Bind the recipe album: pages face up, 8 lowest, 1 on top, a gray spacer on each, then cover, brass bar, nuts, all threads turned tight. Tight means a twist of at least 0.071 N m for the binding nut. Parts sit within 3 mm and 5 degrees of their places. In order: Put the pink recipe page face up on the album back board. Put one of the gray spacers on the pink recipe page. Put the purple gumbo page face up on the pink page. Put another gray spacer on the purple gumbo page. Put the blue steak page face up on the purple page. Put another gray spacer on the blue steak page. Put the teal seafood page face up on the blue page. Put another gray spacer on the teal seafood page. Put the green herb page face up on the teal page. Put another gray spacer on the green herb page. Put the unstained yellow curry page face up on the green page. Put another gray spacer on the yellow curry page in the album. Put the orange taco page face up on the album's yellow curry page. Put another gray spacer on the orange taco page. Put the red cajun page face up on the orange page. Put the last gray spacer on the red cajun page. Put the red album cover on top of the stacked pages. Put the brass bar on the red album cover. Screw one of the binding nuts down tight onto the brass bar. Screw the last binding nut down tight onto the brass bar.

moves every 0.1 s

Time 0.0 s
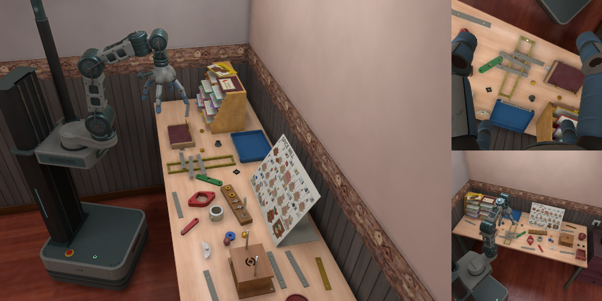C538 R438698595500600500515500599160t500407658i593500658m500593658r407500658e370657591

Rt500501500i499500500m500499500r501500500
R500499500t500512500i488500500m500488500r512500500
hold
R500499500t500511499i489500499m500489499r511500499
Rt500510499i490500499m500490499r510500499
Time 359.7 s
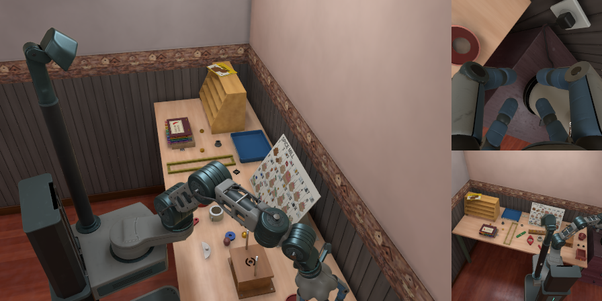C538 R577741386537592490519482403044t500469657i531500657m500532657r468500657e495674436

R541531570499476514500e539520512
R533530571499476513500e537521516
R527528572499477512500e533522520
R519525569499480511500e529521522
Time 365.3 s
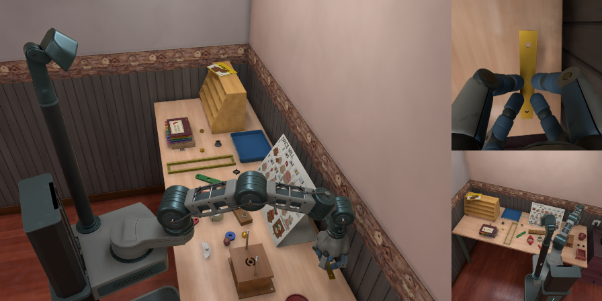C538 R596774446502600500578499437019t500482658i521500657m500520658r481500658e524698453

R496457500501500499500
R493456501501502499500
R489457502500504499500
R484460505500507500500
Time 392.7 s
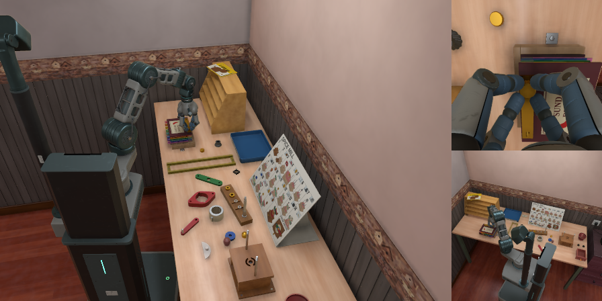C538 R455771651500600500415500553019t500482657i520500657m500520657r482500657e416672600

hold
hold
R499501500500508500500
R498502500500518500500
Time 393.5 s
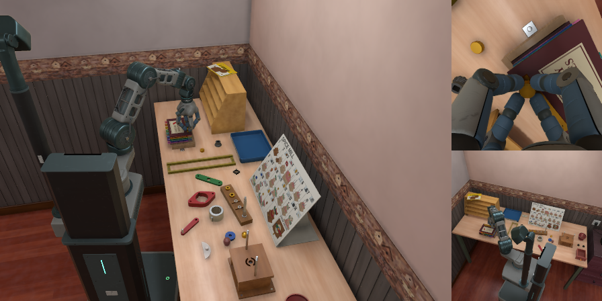C538 R455772651500600500471500596019t500482658i520500657m500519657r482500657e415673600

R499501500501552500500
R499502501501552500500
R499501501500552500500
R499501501500552501500
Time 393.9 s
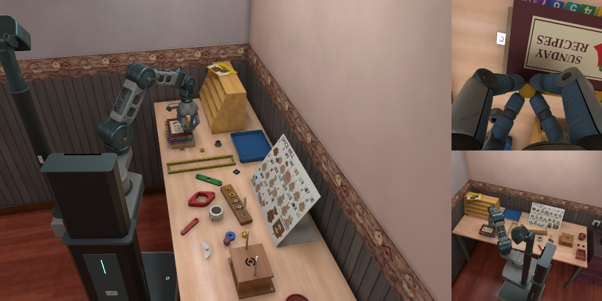C538 R455772650500600500545500589019t500482658i520500657m500519657r482500657e414674601

R499502501500552500500
R499501501501552500500
R499501501501552500500
R500501501501552500500
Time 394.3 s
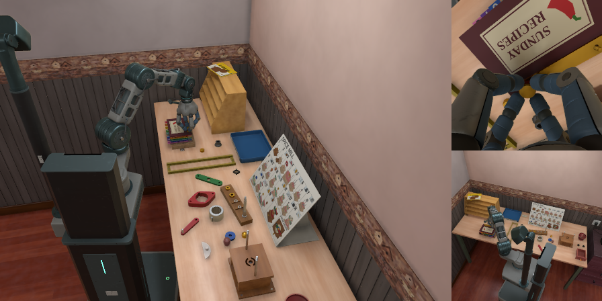C538 R455772650500600500594500534019t500482658i520500657m500519657r482500657e413675601

R500501501500552500500
R500501501500553500500
R500502501500553500500
R500501501501552500500e496506501
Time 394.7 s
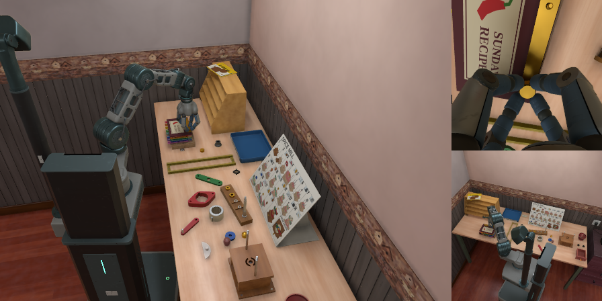C538 R455772651500600499591500459019t500482658i520500657m500519657r482500657e412676601

R500501501501552500500
R500501500501552500500
R500501500500552500500
R500501500500552500500
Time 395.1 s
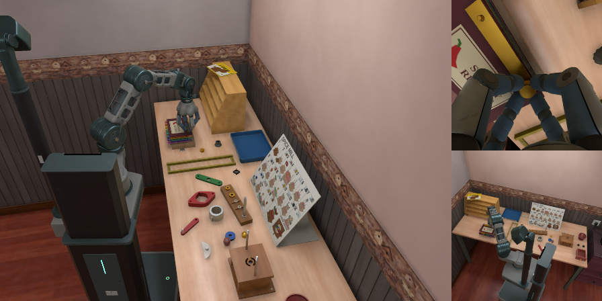C538 R455772651500600500538500408019t500482657i520500657m500520657r482500657e411678601

R500501500500553500500
R500501500500551500500t500504498i495500498m501495498r505500498
R500501500500542500500t500501499i498500499m500498499r502500499
R500501500500530500500t500499500i501500500m500501500r499500500
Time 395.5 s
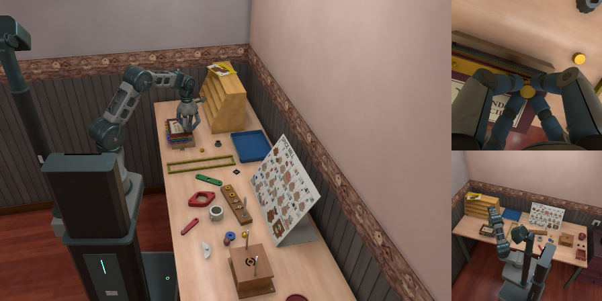C538 R455772651500600500474500404020t500481657i520500657m500520657r482500657e410678601

R500501499500517500500t500497500i503500500m500503500r497500500
Rt500495500i505500500m500505500r495500500
R500501500t500491500i508500500m500508500r491500500
Ri505500500m500505500r493500500
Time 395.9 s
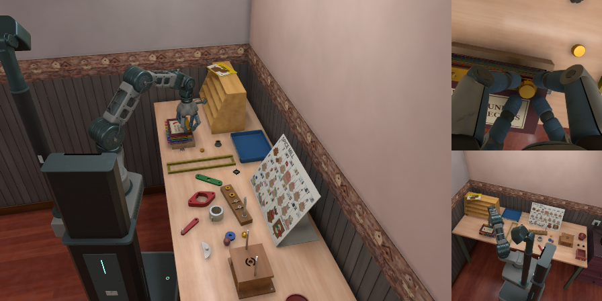C538 R455772651500600500464500407033t500474657i526500657m500526657r475500657e410679601

Rt500496500
R500499500500495500500
R500499500500488500500t500501500
R500500500500475500500
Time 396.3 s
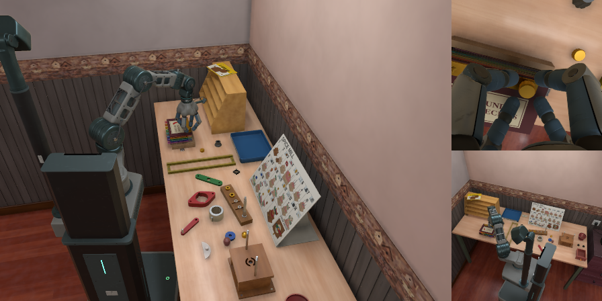C538 R455772651500600500476500403036t500472658i527500657m500527657r472500657e410678601

R500500500500460500500
R500500500500450500500
R501500499500447500500
R500500500500446500500
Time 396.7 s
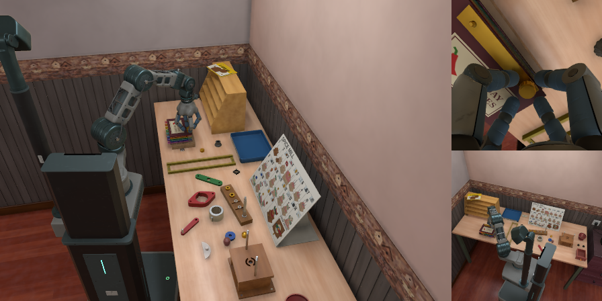C538 R455772651500600500546500411035t500473658i527500657m500527657r472500657e411677601

R500499500500446500500e500500500
R500500500499446500500
R500500500499446500500
R501500500500446500500
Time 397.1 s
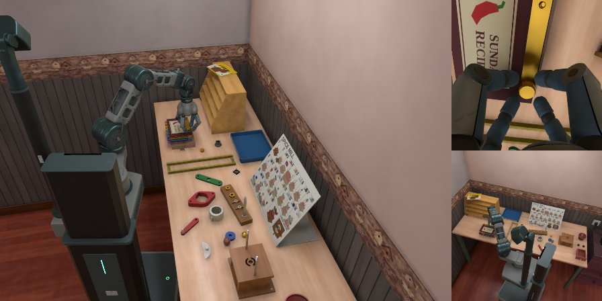C538 R455772651500600500596500470035t500473658i527500657m500527657r472500657e411677601

R500500500500446500500
R499500500500446500500
R500500500500447500500
R501500500500447500500
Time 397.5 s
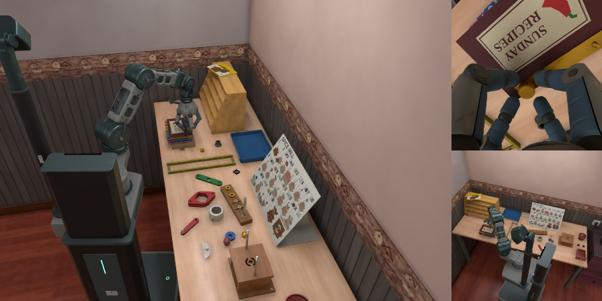C538 R455772651500600500588500547035t500473658i527500657m500527657r472500657e413675601

R500500500499446500500
R500500500499446500500
R500500500500446500500
R500500500500446500500
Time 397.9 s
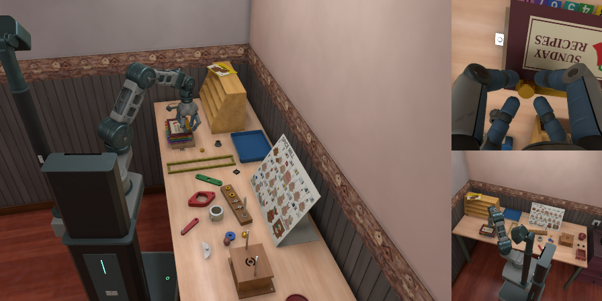C538 R455772651500600500529500596035t500473658i527500657m500527657r472500657e414674600

R500500500499447500500
R500500500499447500500e501500500
R500500500500446500500
R499499500500446500500
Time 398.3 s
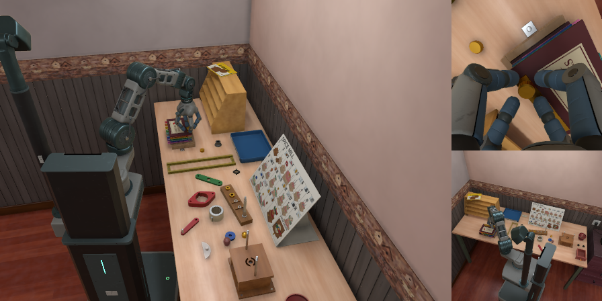C538 R455772651500600500453500588035t500473658i527500657m500527657r472500657e415673600

R500499500500446500500
R501500500499447500500
R500501500499447500500
R499500500500446500500
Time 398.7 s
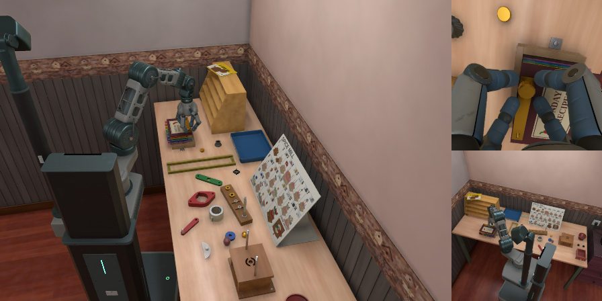C538 R455772651500600500404500529035t500473658i527500657m500527657r472500657e417672600

R500500500500446500500
R500500500500446500500
R500500500500446500500
R500499500500452500500t500505500i490500500m500491500r510500500
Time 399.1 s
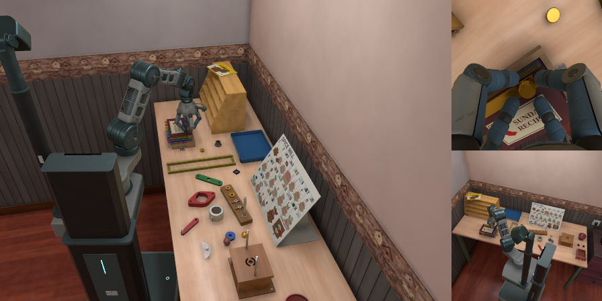C538 R455772651500600500412500453035t500473658i527500657m500527657r472500657e419671599

R500500500500463500500e500500500
R500500500500477500500t500505500i496500500m500496500r504500500
R499500500500490500500t500505500i496500500m500496500r504500500
R500500500500497500500t500501499i497500499m500498499r502500499
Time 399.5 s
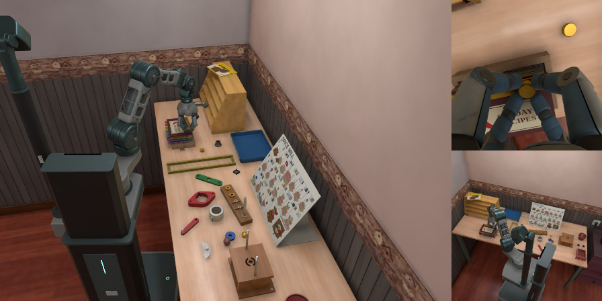C538 R455772651500600500429500430022t500479658i521500658m500520657r480500657e419671599

Rt500503498i492500497m500493497r507500497
Rt500503498m500493497r507500497
R500500500500502500500i492500496r507500497
R500500500500509500500
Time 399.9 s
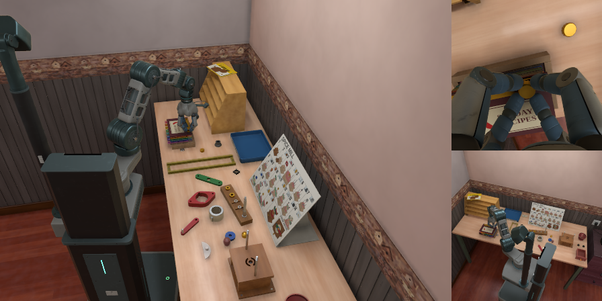C538 R455772651500600500428500431020t500480656i520500657m500519657r481500657e419671599

R500500500500518500500
R500500500500532500500m500494497
R500500500500545500500t500503499i492500497m500493497r507500497
R500500500500551500500t500504498i491500496m500492496r509500496
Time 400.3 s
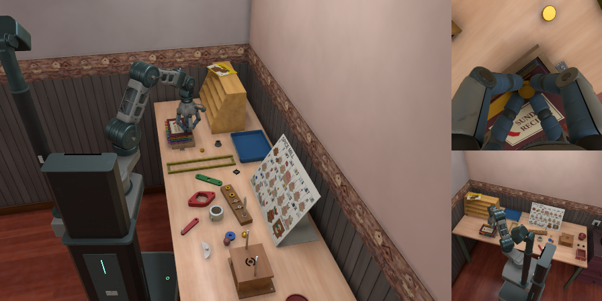C538 R455772651500600500403500476020t500480656i520500657m500519657r481500657e418672599

R500500500500552500500i490500495m500491496
R500500500500552500500
R500500500500552500500
R500500500500552500500m500492496
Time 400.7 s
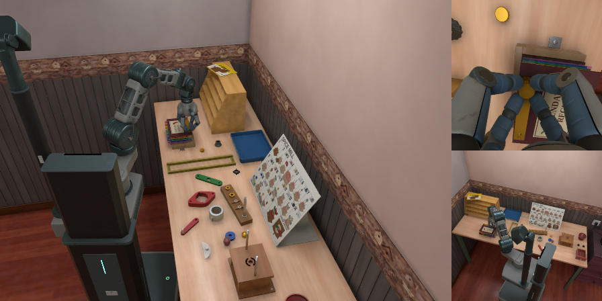C538 R455772651500600500413500550019t500480656i519500657m500518656r481500657e417672600

R500500500500553500500
R500500500500553500500
R500500500500552500500
R500499500500552500500
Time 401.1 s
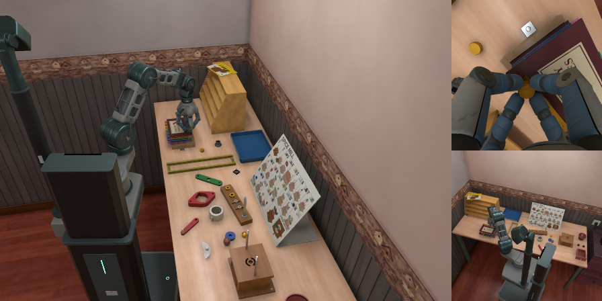C538 R455772651500600500472500596019t500480656i519500657m500518656r481500657e416673600

R500499500500552500500
R500500500500552500500
R499500500501552500500
R499499500501552500500
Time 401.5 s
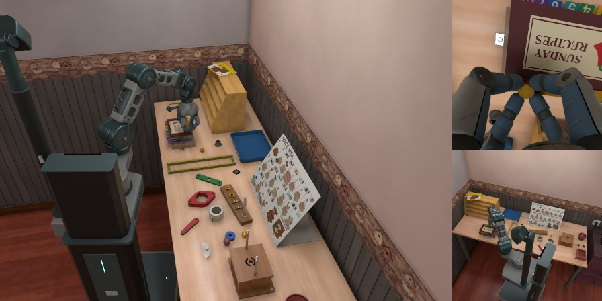C538 R455772651500600500546500589019t500480656i519500657m500518656r481500657e414674601

R499499500500552500500
R500500500500553500500i491500496r510500495e494505502
R500500500500553500500
R499499500500552500500
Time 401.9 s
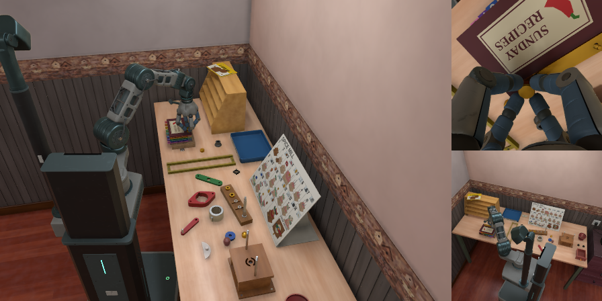C538 R455772650500600500595500531019t500480656i519500657m500518656r481500657e412676601

R500499501500552500500
R500500501500552499500
R499500500501552499500
R500499500501552500500
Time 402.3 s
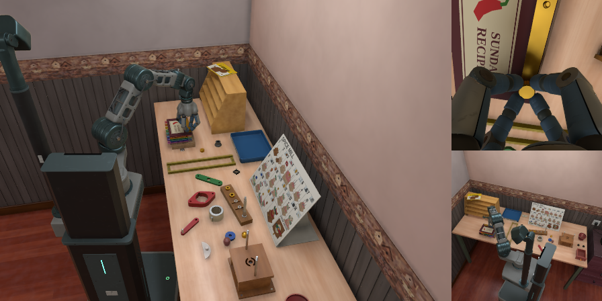C538 R455772650500600500590500457019t500480656i519500657m500519656r482500657e411677601

R500499501501552500500
R500500501500553500500
R500499501500553500500
R500499501501552500500
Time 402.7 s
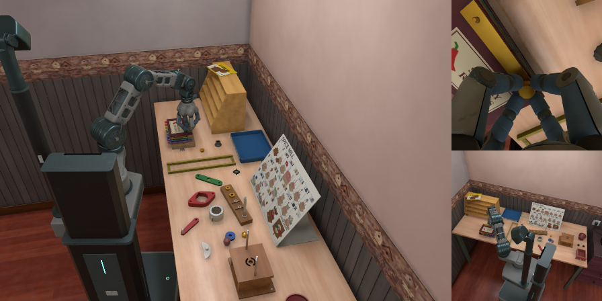C538 R455772651500600500535500406019t500480656i519500657m500519656r482500657e411678601

R500500500501550499500t500503499i493500497m500494497r508500496
R500500500500542499500t500501500i498500499m500498499r503500499
R500500500500531500500t500499500i501500500m500501500r499500500
R500499500500516500500t500497500i503500500m500503500r497500500
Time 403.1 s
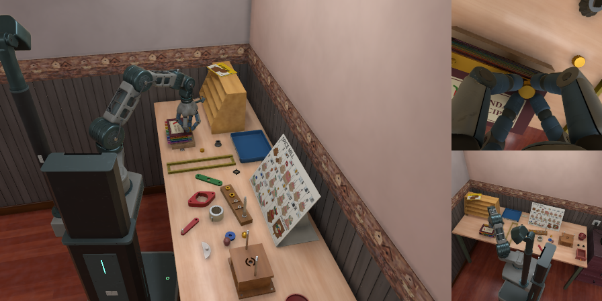C538 R455772651500600500481500402022t500480656i521500657m500520657r480500657e410678601

R500499500500505500500t500495500i505500500m500505500r495500500
hold
Ri504500500m500504500r495500500
Rt500498500i503500500m500503500r496500500
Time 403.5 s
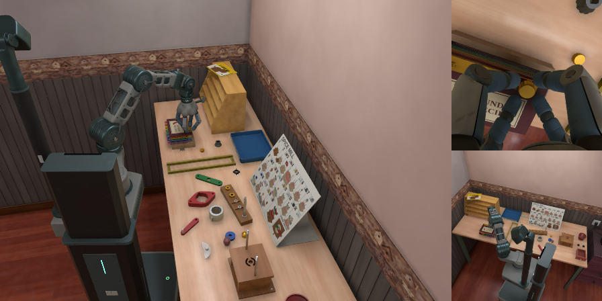C538 R455772651500600500480500402031t500475656i525500657m500525657r475500657e410678601

R500500500500496500500t500498501m500503501
R500500500500488500500t500498501
R500500500500474500500i501500500
R500500500500458500500e500501500
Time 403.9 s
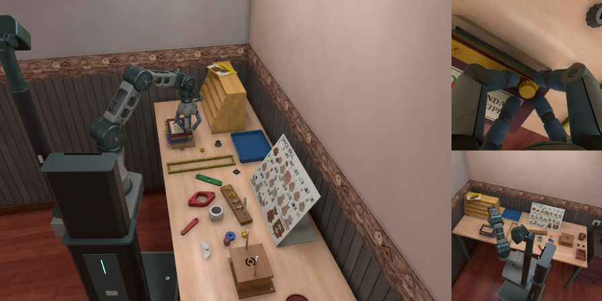C538 R455772651500600500507500400035t500473657i527500657m500527657r473500657e410678601

R501500500500448500500
R500500500499445500500
R500500500499445500500
R500500500500444500500
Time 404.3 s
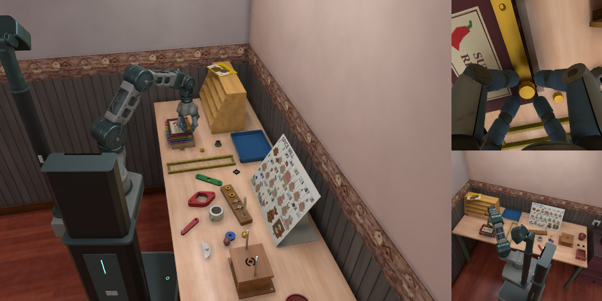C538 R455772651500600500576500435035t500473657i527500657m500527658r473500657e411677601

R500500500500444500500
R500500500500444500500
R500500500499444500500
R500500499499444500500
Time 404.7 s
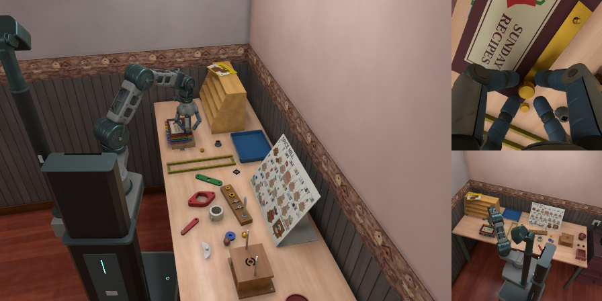C538 R455772651500600500599500512035t500473657i527500657m500527658r473500657e412676601

R500500500500444501500
R500500500500444501500
R501500500499444500500
R500500500500444500500e500500500
